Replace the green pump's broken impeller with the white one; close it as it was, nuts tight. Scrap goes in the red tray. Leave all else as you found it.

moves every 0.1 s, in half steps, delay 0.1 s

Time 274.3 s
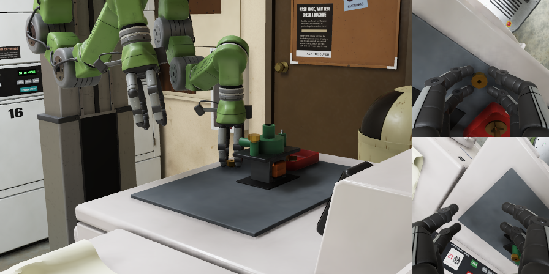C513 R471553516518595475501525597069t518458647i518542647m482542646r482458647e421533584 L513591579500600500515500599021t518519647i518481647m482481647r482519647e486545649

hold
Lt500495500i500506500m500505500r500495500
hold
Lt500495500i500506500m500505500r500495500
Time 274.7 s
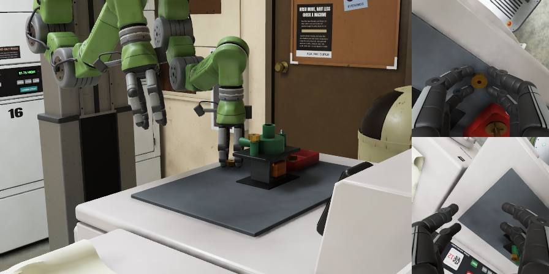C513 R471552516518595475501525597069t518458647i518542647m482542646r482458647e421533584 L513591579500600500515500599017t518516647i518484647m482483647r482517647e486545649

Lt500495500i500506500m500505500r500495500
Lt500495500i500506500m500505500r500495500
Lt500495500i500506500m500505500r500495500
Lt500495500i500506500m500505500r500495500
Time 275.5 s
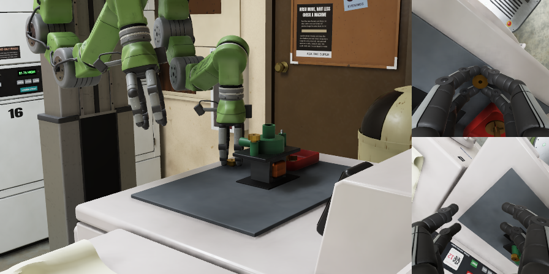C513 R471553516518595475501525597069t518458647i518542647m482542646r482458647e421533584 L513590579500600500515500599000t519506647i518492648m482492648r482509647e486545649

L499470502t500489494i500519491m500516491r500483492
L499476502t500488494i500519491r500483492
L499486502
hold
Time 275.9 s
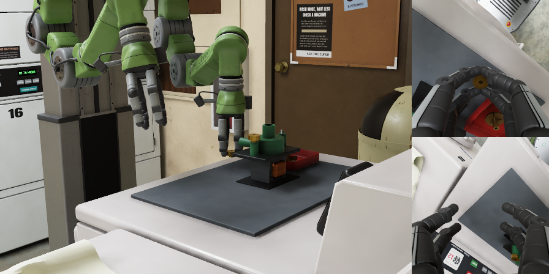C513 R471553516518595475501525597069t518458647i518542647m482542646r482458647e421533584 L513584579500600500515500599000t519506646i518494647m482495646r482506646e486542649

hold
hold
L507482497500478500500
L516466492500456500500
L532452479500432500500e521470464
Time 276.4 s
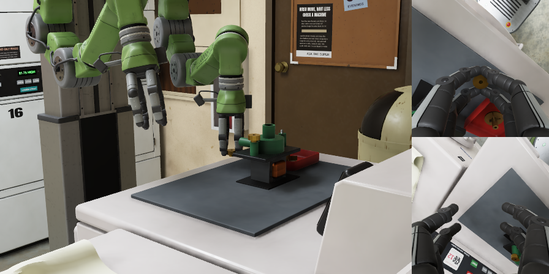C513 R471553516518595475501525597069t518458647i518542647m482542646r482458647e421533584 L514583579500600500510500599000t519506646i518495647m482495646r482506646e487542648

L544446470500416500500
L553444464500408500500
L557448462500406500500
L560450462498406499500
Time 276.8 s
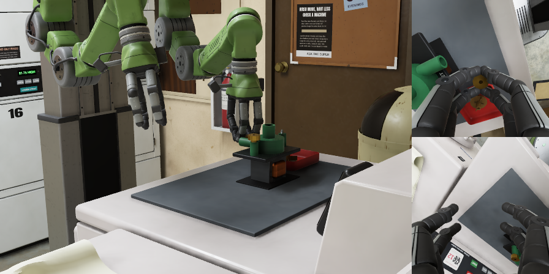C513 R471553516518595475501525597069t518458647i518542647m482542646r482458647e421532585 L522573573499600500455500590000t519506646i518495647m482495646r482506646e492535639

L560452462498406499500
L558456461500408500500
L556462464500414500500
L543478472498438499500
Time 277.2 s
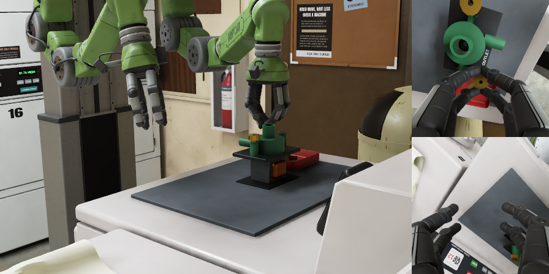C513 R471553516518595475501525597069t518458647i518542647m482542646r482458647e421532585 L535563564499600500409499541000t519506646i518495647m482495646r482506646e501528628

L528494481498464499500
L513500492498484499500
hold
hold
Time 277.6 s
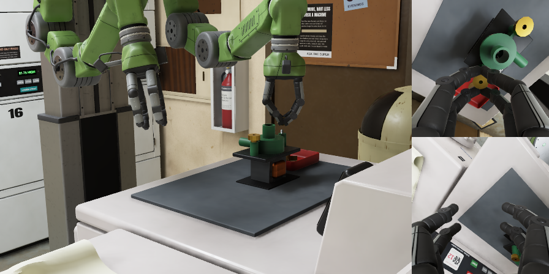C513 R471553516518595475501525597069t518458647i518542647m482542646r482458647e421532585 L542561559499600500401499511000t519506646i518495647m482495646r482506646e506526622

hold
L498502503
L498506503
L498508503
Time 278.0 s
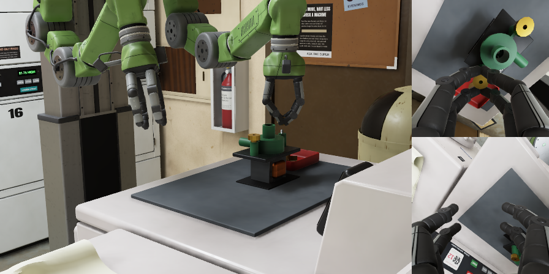C513 R471552516518595475501525597069t518458647i518542647m482542646r482458647e421532585 L542562559500600500401500511000t519506646i518495647m482495646r482506646e506527622

L498508503
L498508503
L498506503
L498506503
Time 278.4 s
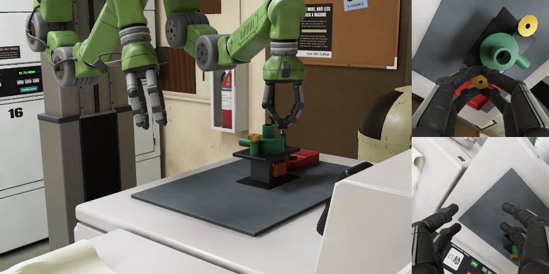C513 R471553516518595475501525597069t518458647i518542647m482542646r482458647e421532585 L541564559500600500401500511000t519506646i518495647m482495646r482506646e506528622

L499506502
L499506502
L500506503
hold
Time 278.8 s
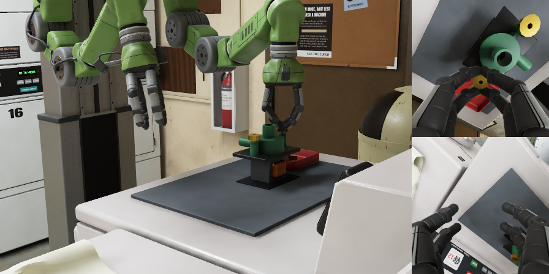C513 R471553516518595475501525597069t518458647i518542647m482542646r482458647e421532585 L541565559500600500401500511000t519506646i518495647m482495646r482506646e506530622

L499500504
L499500504501500498500
hold
hold
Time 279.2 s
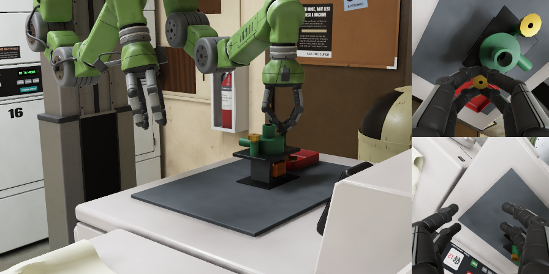C513 R471553516518595475501525597069t518458647i518542647m482542646r482458647e421532585 L541565559500600500401500511000t519506646i518495647m482495646r482506646e505530622

L499500504500512500500
L499502504500524500500
L498502503500532500500
L498502503500536500500
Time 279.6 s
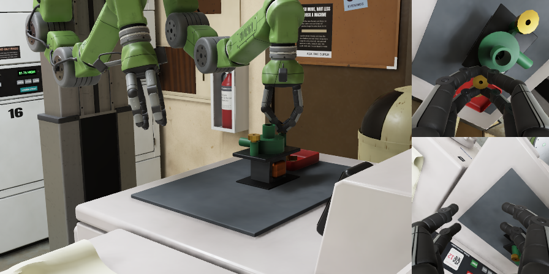C513 R471553516518595475501525597069t518458647i518542647m482542646r482458647e421532585 L541566559500600500402500519000t519505646i518495647m482495645r482506646e505530623

L498502503500538500500
L498500503500544500500
L498502503500570500500
L498500503500596500500
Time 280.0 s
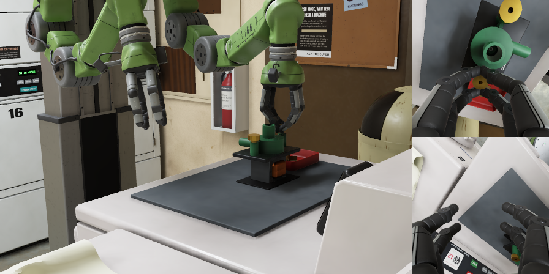C513 R471553516518595475501525597069t518458647i518542647m482542646r482458647e421532585 L541566559500600500411500545000t519503645i518497646m482497644r482503645e505529623

L498500503500612500500m500512494
L498500503500616500500
L499500504500616500500
L499500504500616500500
